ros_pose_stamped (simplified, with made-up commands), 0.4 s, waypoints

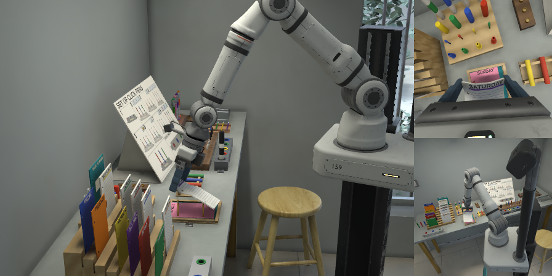R 399 -458 876, 21 -28 -94, -96 -23 -14, 94. Base. Camera 1723 303 1531, -85 -43 -32, -45 89 0
pose: {position: {x: 0.3993, y: -0.4580, z: 0.8764}, orientation: {x: 0.764, y: -0.620, z: 0.172, w: 0.045}}
gripper: {position: 0.0937}
base: {forward: 0.0000, left: 0.0000, turn_left: 0.000}

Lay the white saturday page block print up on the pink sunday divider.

pose: {position: {x: 0.3818, y: -0.4594, z: 0.8581}, orientation: {x: 0.700, y: -0.713, z: 0.030, w: 0.026}}
gripper: {position: 0.0928}
base: {forward: 0.0002, left: 0.0000, turn_left: 0.000}
